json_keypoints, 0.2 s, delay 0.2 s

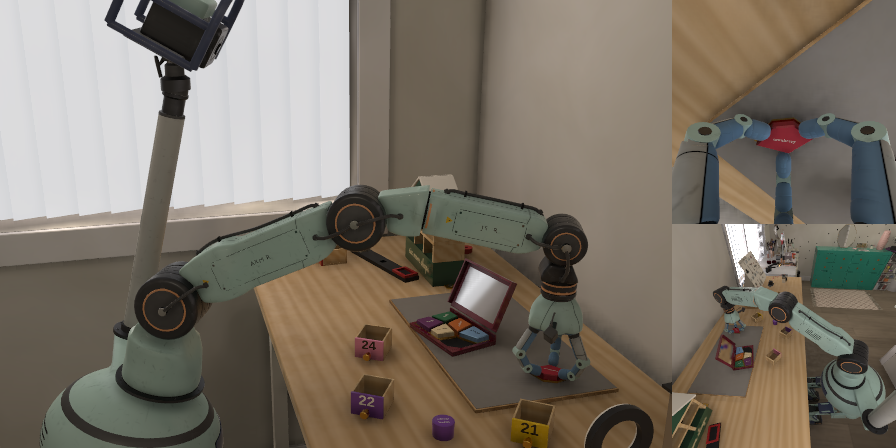R 622 -234 780, 0 0 -100, -44 90 0, 36, tips 0 -25 132, 24 13 133, -23 13 133. Base. Camera -23 -1342 1467, 21 93 -31, 97 -23 -1
{"arm": {"points": [622.0, -234.1, 899.7, 633.8, -259.5, 779.7, 609.2, -208.9, 779.8], "thumb": [0.0, -24.9, 132.4], "index": [23.7, 12.7, 132.9], "middle": [-23.4, 12.8, 132.8]}, "base": [0.0, 0.0, 0.000]}

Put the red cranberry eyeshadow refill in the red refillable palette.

{"arm": {"points": [614.8, -227.9, 921.2, 623.4, -246.5, 801.2, 605.3, -209.4, 801.2], "thumb": [0.0, -20.9, 130.6], "index": [15.4, 9.3, 129.0], "middle": [-15.4, 8.8, 129.0]}, "base": [0.1, 0.1, 0.000]}
